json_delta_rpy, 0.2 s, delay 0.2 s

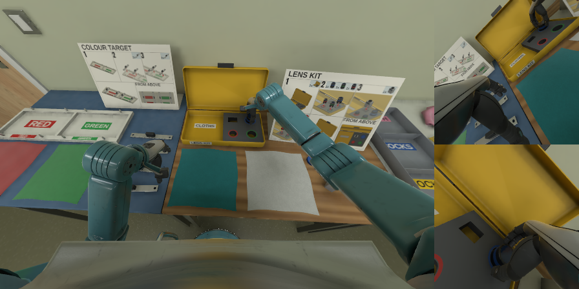R 655 -163 56, 0 -1 -100, 100 0 0, 54, tips 15 12 124, 21 81 125, 4 82 125. L 370 184 112, -4 0 -100, -100 0 4, 96, tips 15 12 123, 21 -106 124, 4 -106 125. Base. Head 0 55. Camera 139 0 557, 57 0 -82, 0 -100 0

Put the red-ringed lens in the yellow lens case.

{"right": {"position": {"x": -7.8, "y": -4.0, "z": 25.7}, "rotation": {"roll": 0.5, "pitch": 0.0, "yaw": 0.0}, "grip": 0.52, "thumb": {"thumb_x": 0.1, "thumb_y": -3.3, "thumb_z": 0.0}, "index": {"index_x": 0.0, "index_y": 1.4, "index_z": 0.0}, "middle": {"middle_x": 0.0, "middle_y": -1.3, "middle_z": 0.0}}}
